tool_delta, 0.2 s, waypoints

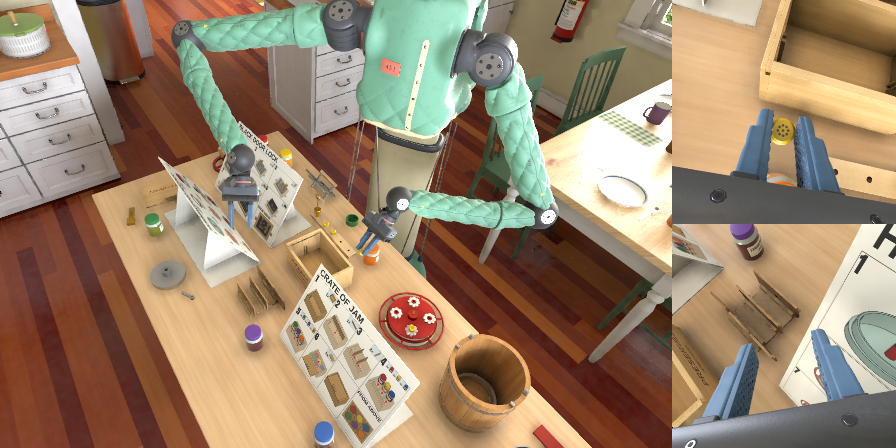R -254 1055 975, 2 74 -67, -100 0 -2, 46. L 146 1149 965, -52 76 -39, -60 0 80, 19. Base. Camera 2053, 4 73 68, 100 -5 0

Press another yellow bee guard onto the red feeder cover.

R500500500 L507445503506500495481 B500500500
